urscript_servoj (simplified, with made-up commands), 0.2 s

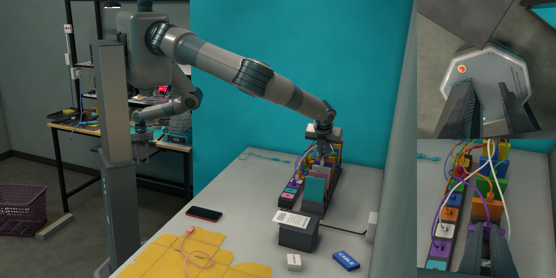R joints 59 74 -85 83 111 -37 -47, 614 -526 1007, 42 36 -83, 64 -77 -1, 12. L joints 40 -11 143 112 152 81 124, 85 328 736, -4 -23 -97, 99 -16 0, 40. Torso joints 938. Base. Camera -393 -1644 1605, 38 86 -35, 91 -41 0
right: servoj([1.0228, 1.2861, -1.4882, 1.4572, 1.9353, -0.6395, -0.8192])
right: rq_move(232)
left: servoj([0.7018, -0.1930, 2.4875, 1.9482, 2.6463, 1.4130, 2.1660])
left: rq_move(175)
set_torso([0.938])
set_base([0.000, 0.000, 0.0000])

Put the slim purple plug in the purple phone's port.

right: servoj([1.0049, 1.2745, -1.4861, 1.4406, 1.9456, -0.6262, -0.8375])
right: rq_move(255)
set_base([0.000, 0.000, -0.0001])
